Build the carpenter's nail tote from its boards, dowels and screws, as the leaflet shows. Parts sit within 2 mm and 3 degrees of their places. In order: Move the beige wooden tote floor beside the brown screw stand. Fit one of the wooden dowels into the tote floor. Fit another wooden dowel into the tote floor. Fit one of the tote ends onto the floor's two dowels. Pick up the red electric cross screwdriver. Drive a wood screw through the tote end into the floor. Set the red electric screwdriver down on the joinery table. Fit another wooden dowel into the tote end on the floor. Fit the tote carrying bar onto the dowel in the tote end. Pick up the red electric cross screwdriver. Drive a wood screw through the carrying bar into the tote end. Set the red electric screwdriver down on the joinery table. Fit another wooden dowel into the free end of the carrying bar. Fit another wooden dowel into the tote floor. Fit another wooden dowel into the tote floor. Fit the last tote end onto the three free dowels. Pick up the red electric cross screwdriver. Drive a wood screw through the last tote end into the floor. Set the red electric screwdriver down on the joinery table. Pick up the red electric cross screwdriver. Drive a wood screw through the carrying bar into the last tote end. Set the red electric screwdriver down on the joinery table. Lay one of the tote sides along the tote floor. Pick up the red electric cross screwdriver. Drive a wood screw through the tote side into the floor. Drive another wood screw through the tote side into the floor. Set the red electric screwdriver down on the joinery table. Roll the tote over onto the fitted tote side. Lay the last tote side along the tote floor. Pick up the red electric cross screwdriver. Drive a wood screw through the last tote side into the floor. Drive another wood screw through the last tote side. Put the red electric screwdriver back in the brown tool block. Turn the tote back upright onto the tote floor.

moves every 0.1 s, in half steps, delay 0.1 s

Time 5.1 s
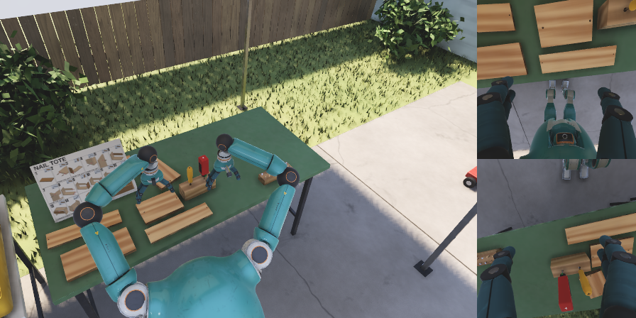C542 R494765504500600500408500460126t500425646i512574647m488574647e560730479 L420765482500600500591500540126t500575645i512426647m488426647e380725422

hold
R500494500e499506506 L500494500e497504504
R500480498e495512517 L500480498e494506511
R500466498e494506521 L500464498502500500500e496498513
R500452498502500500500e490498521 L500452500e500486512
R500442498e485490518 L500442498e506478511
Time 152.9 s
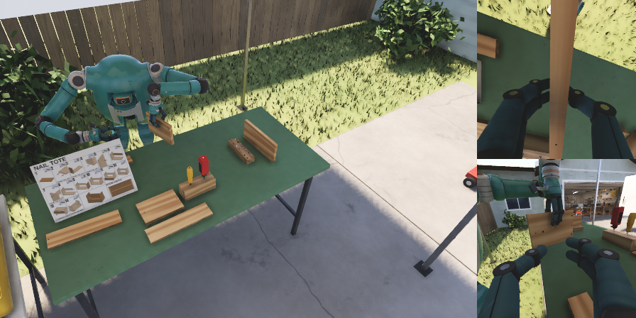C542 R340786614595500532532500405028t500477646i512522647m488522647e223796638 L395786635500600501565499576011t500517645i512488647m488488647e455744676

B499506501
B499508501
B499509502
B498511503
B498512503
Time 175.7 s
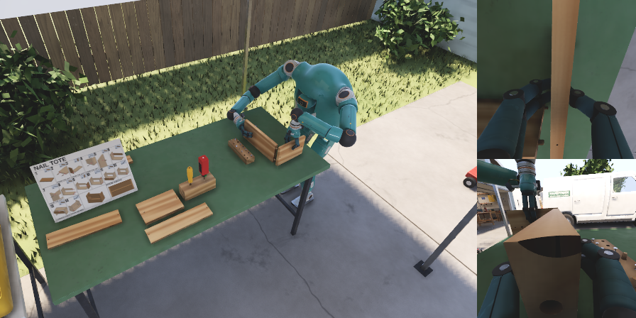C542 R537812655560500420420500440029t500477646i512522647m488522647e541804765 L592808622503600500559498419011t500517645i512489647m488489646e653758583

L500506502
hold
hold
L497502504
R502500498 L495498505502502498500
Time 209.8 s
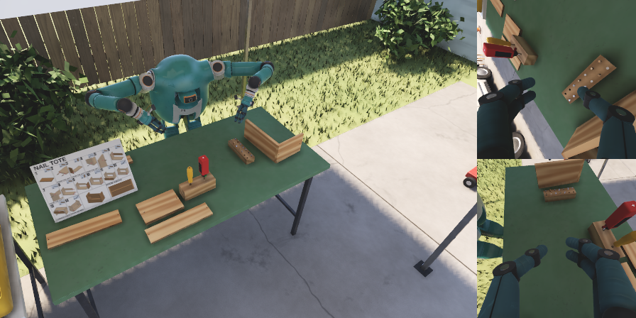C542 R406760596563575519539492408028t500477646i512522647m488522647e313740628 L513776636469579447531561573065t500542645i512459647m488459647e556742736

R484492489496500510500 L483508481482522475500
L481504479484522473500
L481506481484522473500
L481506481484522473500
L483506481486522473500
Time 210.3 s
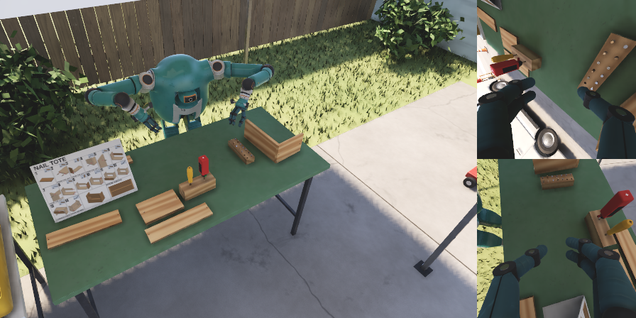C542 R403759594558579517539491408028t500477646i512522647m488522647e314739627 L508777631477577441560560554065t500542645i512459647m488459647e556746730

L481506481487522471500
L481506479487522471500
L481506481486522473500
L483506481486520473500
L483506481487520471500
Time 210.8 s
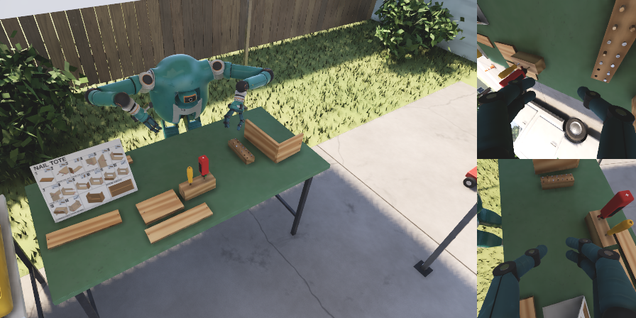C542 R403759594559579517539491408028t500477646i512522647m488522647e314739627 L503779625484575436583546532065t500542645i512459647m488459647e555748722

L481508479489520470500
L481506479491520470500
L481506481491520468500
L481506481489520468500
L483506481489520470500
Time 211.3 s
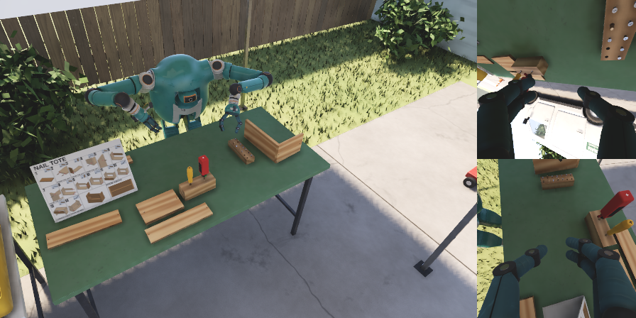C542 R403759594559579517539491408028t500477646i512522647m488522647e314739627 L499781619492572431597522511065t500542645i512459647m488459647e553751713

L483506481491520470500
L481506481493520468500
L481506479493520468500
L481506479493518468500
L483506483495516469500
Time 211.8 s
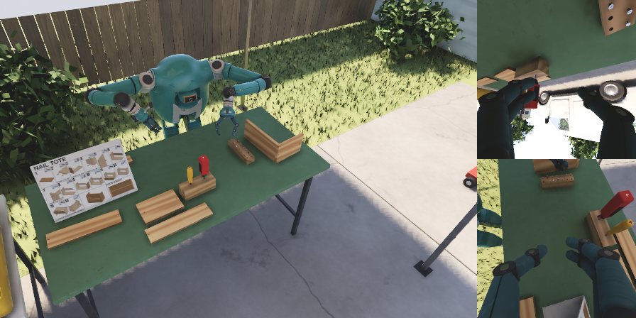C542 R403759594559579517539491408028t500477646i512522647m488522647e314739627 L494782614499568426599493492065t500542645i512459647m488459647e550752704

L490504490497510481500
L499502496499504494500
hold
hold
L491502492498506487500
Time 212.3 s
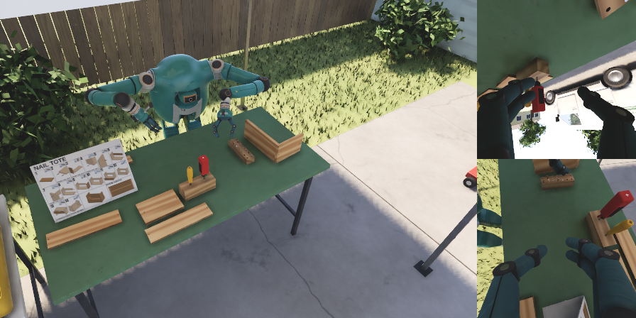C542 R403759594559579517539491408028t500477646i512522647m488522647e314739627 L492783612502567425597481486065t500542645i512459647m488459647e549751702

L483506483495514473500
L479506478494518466500
L483506481496518467500
L483506481498518467500
L481508481498518465500
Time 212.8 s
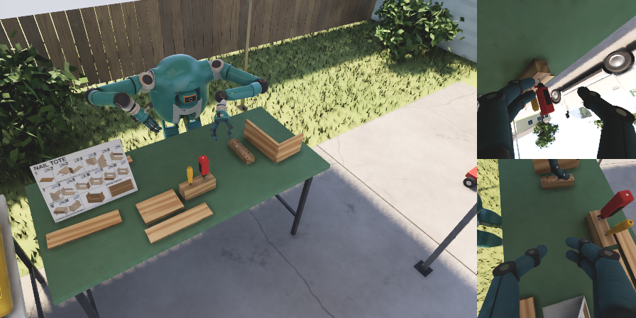C542 R403759594559579517539491408028t500477646i512522647m488522647e314739627 L488784607508562422586457474065t500542645i512459647m488459647e544751694

L481506479498516465500
L481506479498514465500
L481506481500514465500
L481506481500516465500
L483506479500516465500
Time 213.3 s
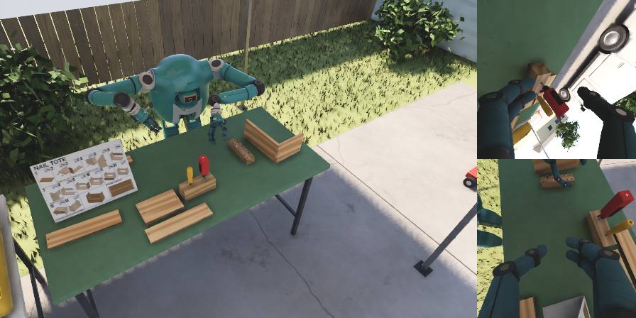C542 R403759594559579517539491408028t500477646i512522647m488522647e314739627 L484786601517558420563432464065t500542645i512459647m488459647e538749685

L483506481500514465500
L481508481500514465500
L481508481500514464500
L483506479502512464500
L481506479504512464500
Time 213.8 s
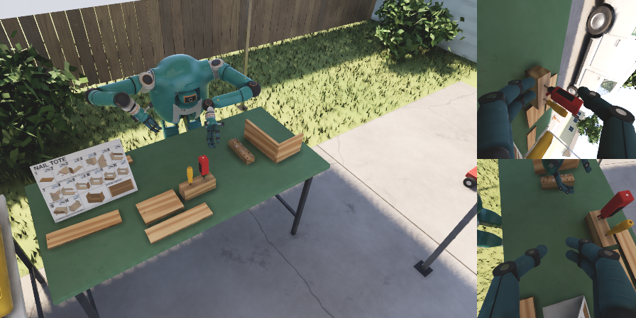C542 R403759594559579517539491408028t500477646i512522647m488522647e314739627 L479787596524551418531416457065t500542645i512459647m488459647e530747677

L481506481504512464500e465478470
L481506481504512464500
L481506481504512464500
L483506479504512464500
L483508479506510465500
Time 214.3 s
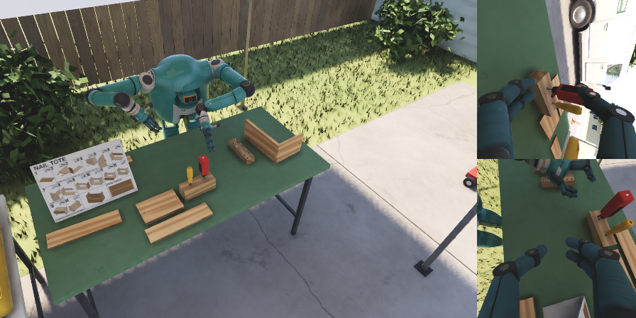C542 R403759594559579517539491408028t500477646i512522647m488522647e314739627 L474789590531545416497413451065t500542645i512459647m488459647e520742669

R500500500 L481508481506510465500
L481506481506510465500
L481506481508508465500
L481506481508508465500
L481508479508508463500
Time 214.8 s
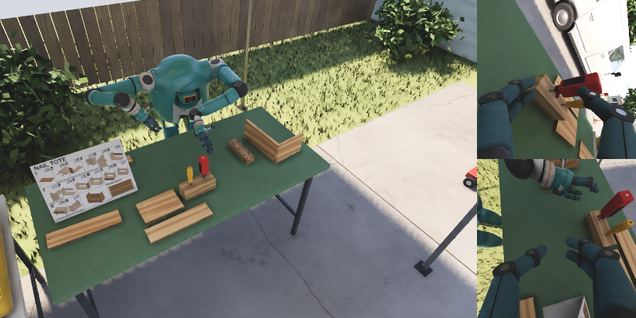C542 R403759594558579517539491408028t500477646i512522647m488522647e314739627 L470791584538540416464423447065t500542645i512459647m488459647e508739663

L483508479508508463500
L483506481508508465500
L481506481508508465500
L481506481508506465500
L481506479510504463500
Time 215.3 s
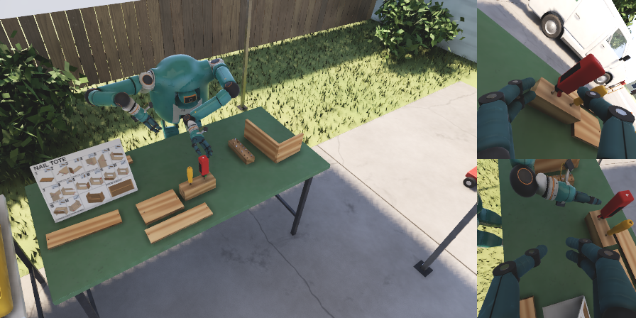C542 R403759594558579517539491408028t500477646i512522647m488522647e314739627 L465792579544532416437444446065t500542645i512459647m488459647e496738659

L481508479512504464500
L481508481512504466500
L481506481512504466500
L483508481512504464500
L483506479512504464500
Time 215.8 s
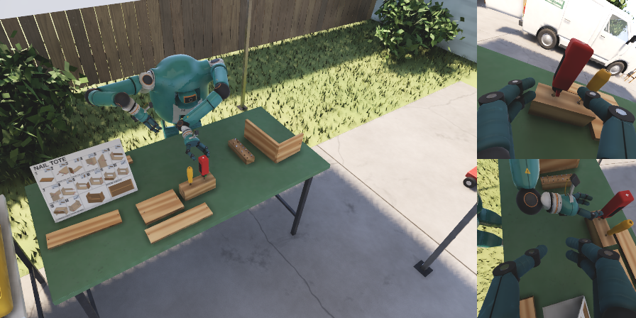C542 R403759594558579517539491408028t500477646i512522647m488522647e314739627 L460794573551525418421475443065t500542645i512459647m488459647e482740656

L483506481512504466500
L483506483511502469500
L490504490507502483500
hold
L502498498500500500500
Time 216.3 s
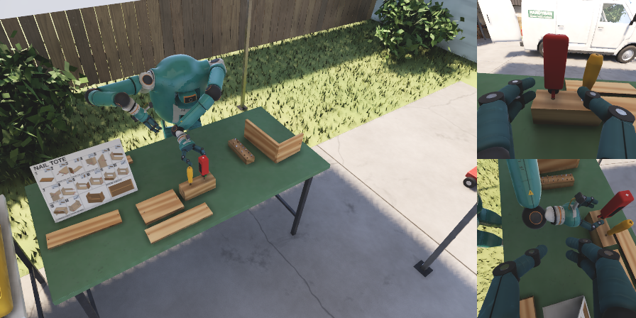C542 R403759594559579517539491408028t500477646i512522647m488522647e314739627 L457795569555520419417500444065t500542645i512459647m488459647e473743656

hold
hold
hold
hold
L512502490
L522504477
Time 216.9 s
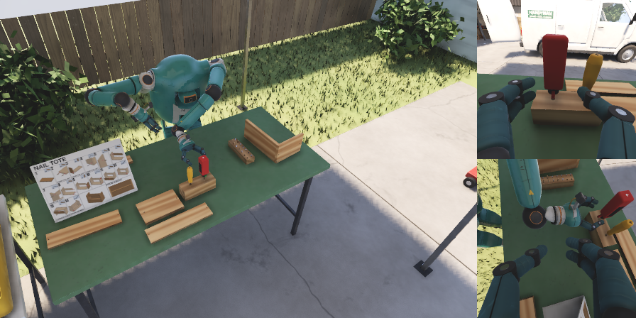C542 R403759594559579517539491408028t500477646i512522647m488522647e314739627 L457795569555520419417500444065t500542645i512459647m488459647e474743656

L527506470
L528506468
L526506468
L521504469
L517504472
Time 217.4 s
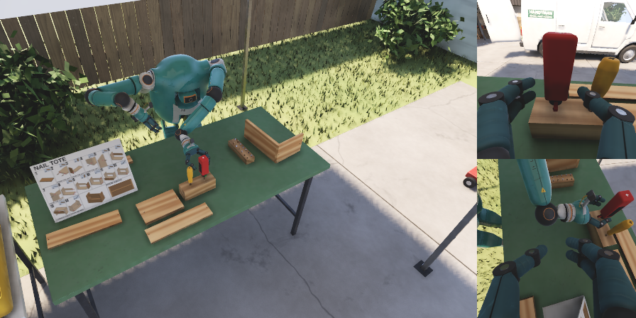C542 R403759594559579517539491408028t500477646i512522647m488522647e314739627 L464797561555520419417500444065t500542645i512459647m488459647e475747656

L514504476
L509504485
hold
hold
hold
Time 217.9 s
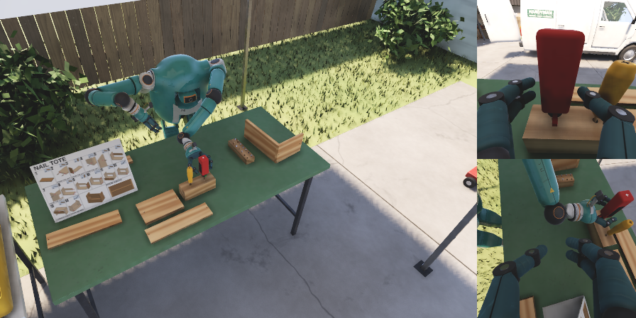C542 R403759594559579517539491408028t500477646i512522647m488522647e314739627 L467797556555520419417500444065t500542645i512459647m488459647e474749656

Lt500491500i500508500m500508500
Lt500488500i500512500m500512500
Lt500488500i500512500m500512500
Lt500488500i500512500m500512500
Lt500488500i500512500m500512500
Lt500494499i500505499m500505499
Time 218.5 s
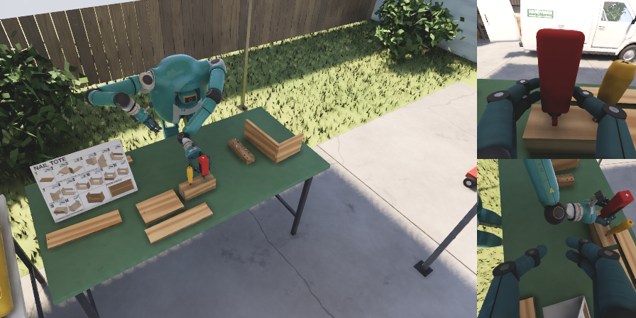C542 R403759594559579517539491408028t500477646i512522647m488522647e314739627 L467797557555520419417500444039t500528646i512472647m488472647e474749656

Lt500478491i500516494m500516494
Lt500464481i500527488m500527488
Lt500461478i500531487m500531487
Lt500461479i500533487m500533487
hold
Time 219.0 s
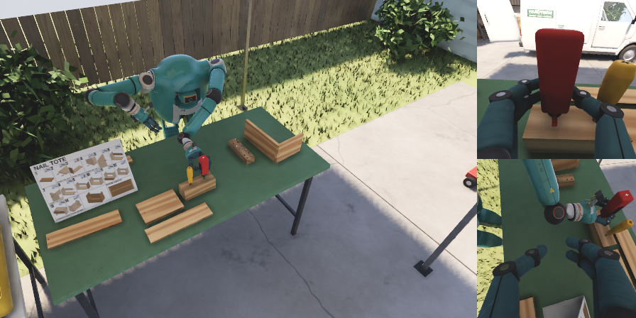C542 R403759594559579517539491408028t500477646i512522647m488522647e314739627 L467797556555520419417500444035t500525645i512473646m488473646e474749656

hold
L500482500m500533486
L500466500
L500450500498500498500
L500450502
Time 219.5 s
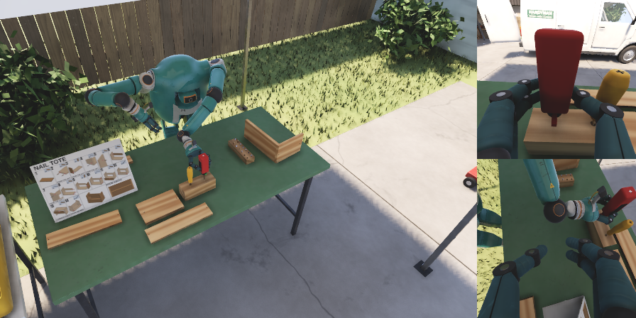C542 R403759594559579517539491408028t500477646i512522647m488522647e314739627 L467792556555520419417500444035t500525645i512473646m488473646e475745656

L500448500e506458503
L502448500
L500446500
L500446500
L500436500
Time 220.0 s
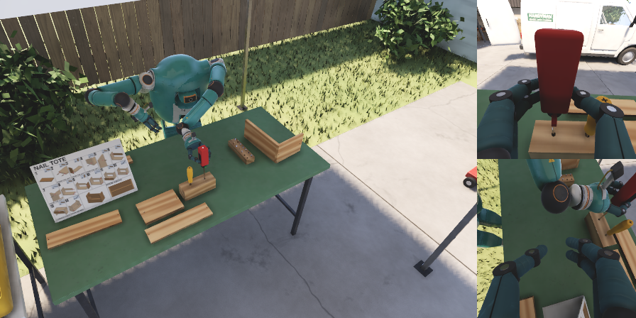C542 R403759594559579517539491408028t500477646i512522647m488522647e314739627 L467778557555519419417501444035t500525645i512473646m488473646e477734656

L500424502
L500416502
L500418500
L498434500
L498456500
